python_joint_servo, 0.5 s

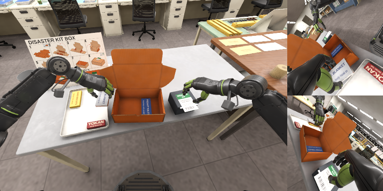R joints 22 58 -18 119 76 -58 -13, 453 -217 930, 18 19 -97, 66 71 26, 40, tips 16 19 124, 21 74 125, 4 74 125, -12 74 122, -28 77 109. L joints 50 50 -44 98 92 -76 -57, 478 202 906, 17 0 -98, -2 100 0, 52, tips 16 -14 125, 21 -81 125, 4 -81 125, -12 -76 122, -27 -76 109. Torso joints 399. Base. Head 0 50. Camera 98 0 1363, 64 0 -77, 0 -100 0
right.servo_j([0.377, 1.011, -0.311, 2.070, 1.333, -1.018, -0.220])
right.gripper.move(0.040)
right.move_thumb(0.016, 0.019, 0.124)
right.move_index(0.021, 0.074, 0.125)
right.move_middle(0.004, 0.074, 0.125)
right.move_ring(-0.012, 0.074, 0.122)
right.move_little(-0.028, 0.077, 0.109)
left.servo_j([0.875, 0.879, -0.772, 1.719, 1.605, -1.324, -0.998])
left.gripper.move(0.052)
left.move_thumb(0.016, -0.014, 0.125)
left.move_index(0.021, -0.081, 0.125)
left.move_middle(0.004, -0.081, 0.125)
left.move_ring(-0.012, -0.076, 0.122)
left.move_little(-0.027, -0.076, 0.109)
torso.move(0.399)
base.move(0.000, 0.000, 0.000)
head.move(0.000, 0.874)

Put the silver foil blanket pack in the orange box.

right.servo_j([0.374, 1.012, -0.310, 2.072, 1.332, -1.016, -0.220])
right.move_index(0.022, 0.074, 0.125)
right.move_ring(-0.012, 0.074, 0.121)
left.servo_j([0.964, 0.613, -0.918, 1.741, 1.387, -1.278, -0.711])
left.gripper.move(0.037)
left.move_thumb(0.018, -0.056, 0.112)
left.move_index(0.020, -0.054, 0.119)
left.move_middle(0.005, -0.068, 0.122)
left.move_ring(-0.012, -0.071, 0.121)
head.move(0.002, 0.873)
